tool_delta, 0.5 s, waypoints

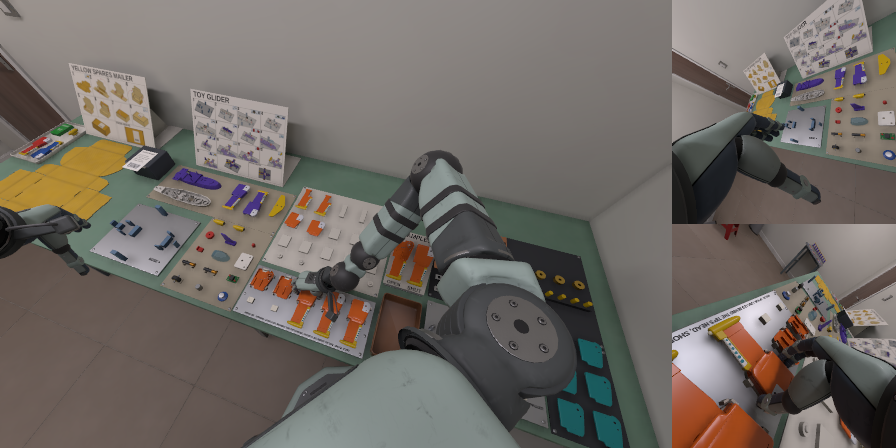R -80 720 263, -3 100 2, -95 -4 32, 51, tips 13 7 105, 20 71 106, 5 71 106, -8 35 52. L -425 362 213, 0 100 0, 52 0 -85, 81, tips 13 10 103, 18 -89 104, 3 -89 105, -11 -90 102. Base. Head -31 54. Camera 751, 0 81 58, 100 0 0

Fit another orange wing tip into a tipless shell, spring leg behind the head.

R500500500500500500508t500496500i500504500m500506500r500499502 L501500500500500500500 B500500500
